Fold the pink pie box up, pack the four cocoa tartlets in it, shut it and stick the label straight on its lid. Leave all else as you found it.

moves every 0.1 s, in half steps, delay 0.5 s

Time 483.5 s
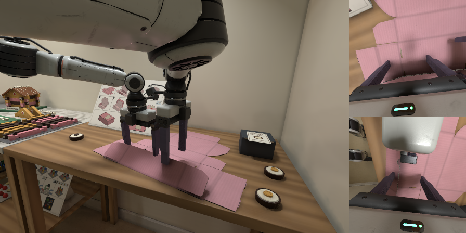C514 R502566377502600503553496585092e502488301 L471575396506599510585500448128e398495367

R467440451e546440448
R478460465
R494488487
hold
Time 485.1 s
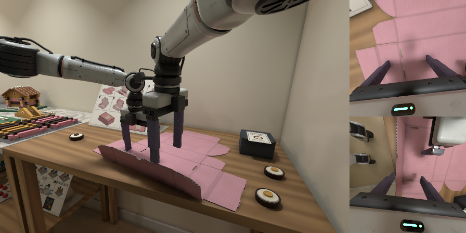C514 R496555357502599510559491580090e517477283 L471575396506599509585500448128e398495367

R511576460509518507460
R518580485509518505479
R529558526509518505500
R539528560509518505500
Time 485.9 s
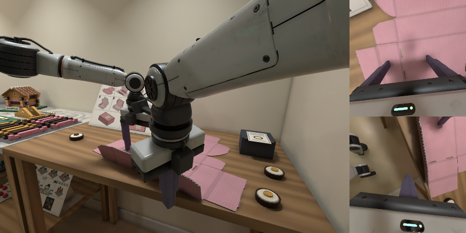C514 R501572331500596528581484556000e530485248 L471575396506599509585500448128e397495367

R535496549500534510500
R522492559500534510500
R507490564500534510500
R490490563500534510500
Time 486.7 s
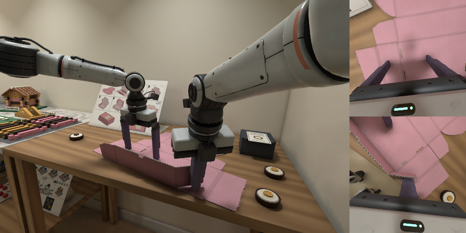C514 R516571350500596530599495514000e529486258 L471575396506599509585500448128e397495367

R454516506489520504500
R461516498490522504500
R473514495492528503500
R481510495493532505500
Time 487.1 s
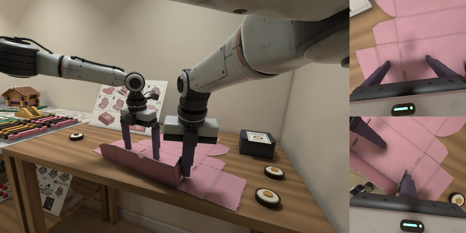C514 R509571361500597524600502492000e524487272 L471575396506599509585500448128e397495367

R491506497495534507500
R498504500499532506500
R500504502501520504500
hold
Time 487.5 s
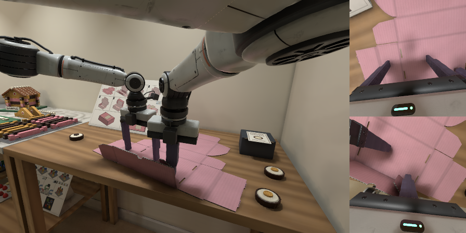C514 R499573361501599515597503475000e519486281 L471575396506599509585500448128e397495367

R503502504498500500500
hold
hold
hold
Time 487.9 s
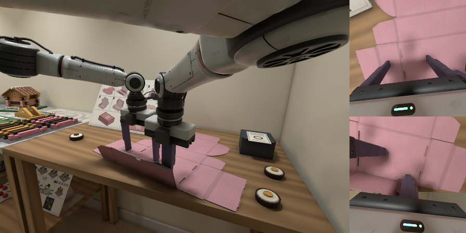C514 R497574360500599513587506451000e518487283 L471575396506599509585500448128e397495367

R532476511504500497500e505484491
R564450520507502495500e508470485
R582450518507502493500
R588464514505502493500
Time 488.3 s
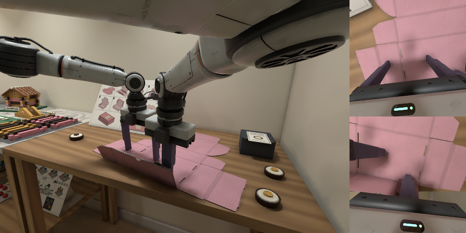C514 R497574360500599512587506451000e518487283 L471575396506599509585500448128e398495367

R595476510505502493500
R597484512507502493500
R597494520507502493500
R593500531507502493500
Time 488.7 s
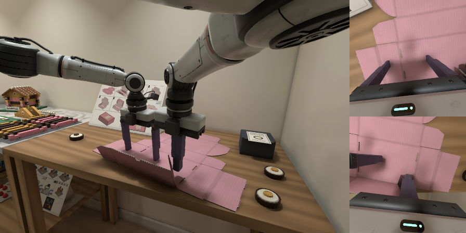C514 R509565363504599517587505451000e519482280 L471575396506599509585500448128e397495367

R583510547507502493500e480514536
R573522559507502491500
R551550550507502491500
R530574533507502491500
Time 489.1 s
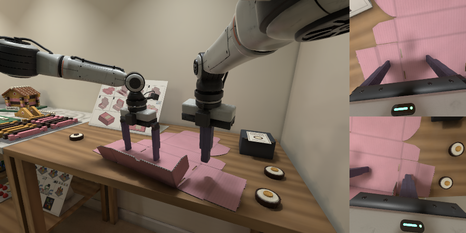C514 R530561365509597521586503449000e521483278 L471575396506599509585500448128e397495367

R513564518
R502542510504500497500
R492522512
R484510513
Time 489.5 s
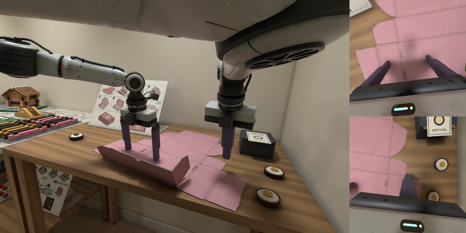C514 R544564374514596525586501449000e517487285 L471575396506599509585500448128e397495367

R486502513
R491498510
R491490510
R490484510
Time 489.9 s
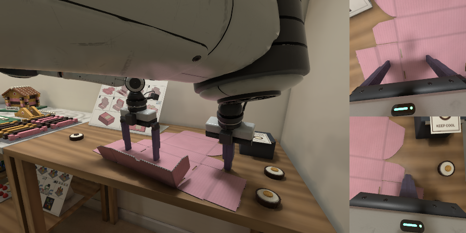C514 R546575378517594528585500448000e514495289 L471575396506599509585500448128e397495367

R488480510499500504500
R484476513
R478470516499498504500
R473468521
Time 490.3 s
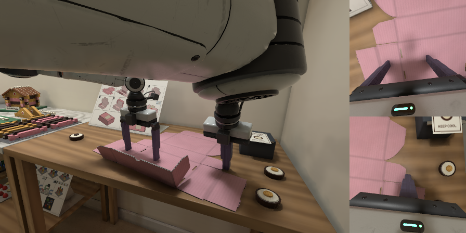C514 R546573378518594528585499448000e514494289 L471575396506599509585500448128e397495367

R468470524e488476514
R462474527
R456482530
R455490532
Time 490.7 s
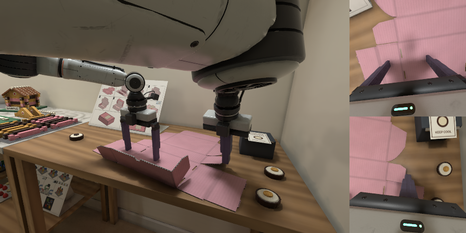C514 R545568379517595527585499447000e513492290 L471575396506599509585500448128e397495367

R454502530
R462506527
R464512526
R462518527500500500500
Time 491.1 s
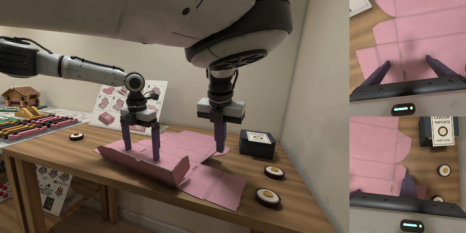C514 R539560382517595526585499448000e511487292 L471575396506599510585500448128e397495367

R464522526
R468526524502500498500
R471534521504500497500
R477540518504500499500
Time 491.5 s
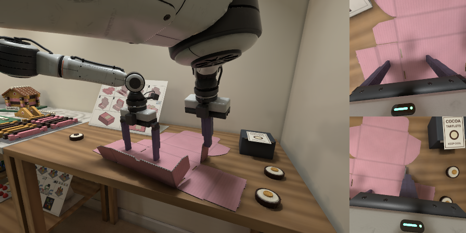C514 R529560388516595527585500448000e506487297 L471575396506599509585500448128e397495367

R482544513504500499500
R490542510504500497500e496510503
R495530507
R503506504
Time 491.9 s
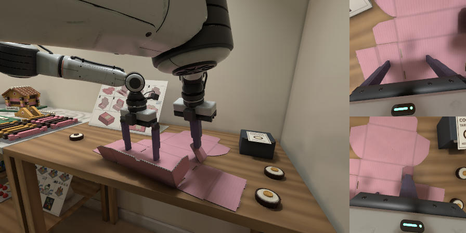C514 R522564393518594528585500448000e503489300 L471575396506599509585500448128e397495367

R515470495496500503500
R532438484493500505500
R552428473
R557438468496500503500
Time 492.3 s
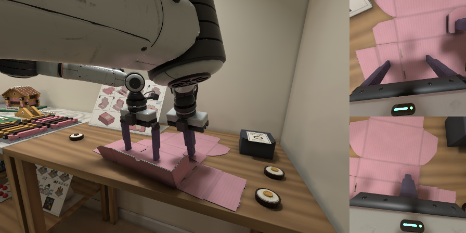C514 R518572395519593531585500448000e501492301 L471575396506599509585500448128e397495367

R539464479496500503500
hold
hold
hold
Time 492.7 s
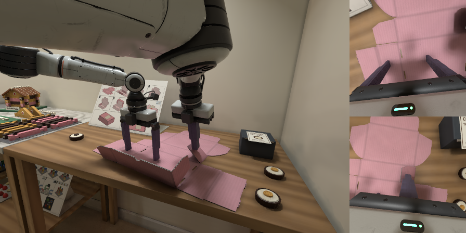C514 R522562392517594528585500448000e502489300 L471575396506599509585500448128e397495367

hold
hold
hold
R482488479494500503540 L498488498500502498460
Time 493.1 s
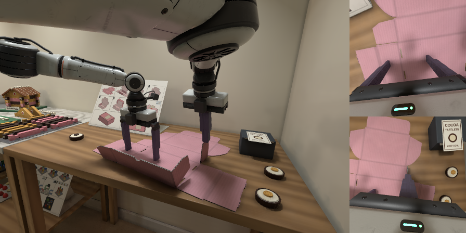C514 R529555388516595527585500448000e507485296 L471575396506599509585500448128e397495367

R459476452489500506540e527462467 L495446497499502496460e470456523
R444480432487500508540e532460460 L485410494503500491460
R436498422487500508540 L469408485503500491500
R444532430487500508540 L447432473499500494460
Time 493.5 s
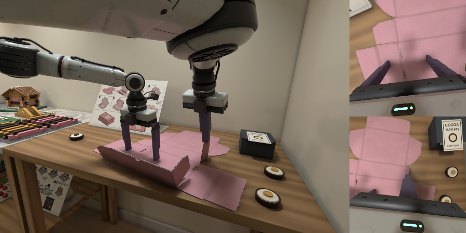C514 R529555388516595527585500448000e507485297 L471575396506599509585500448128e397495367

R457564449485500509540 L429456461499500494460
R477588471486500511540 L429476443501500494460
R492596491487500508540e486550525 L437490428499498494460
R500576498493500505540e486534523 L445500418499498496460
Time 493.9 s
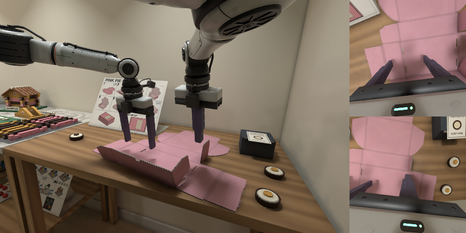C514 R518552375512598519585500448019e514478288 L468559394511599511585496447088e387484373

R498546500498500502529e494524511 L449508415499500496460
R500530500e499520504 L450528423501500494460
R500532500e499516504 L451552441501500494460
R500534500 L462576470499500494460
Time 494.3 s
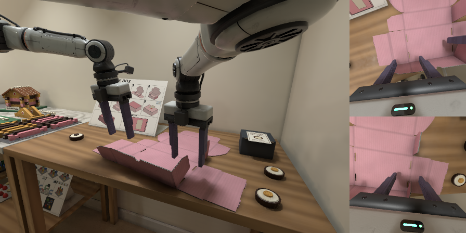C514 R512567368506599510585500448089e515483287 L454553384516598512585493447069e371479379

L478588500499498494475
L510566537499498494500e492534503
L537534565499500496500e510516500
L526514569500500498500e500506500
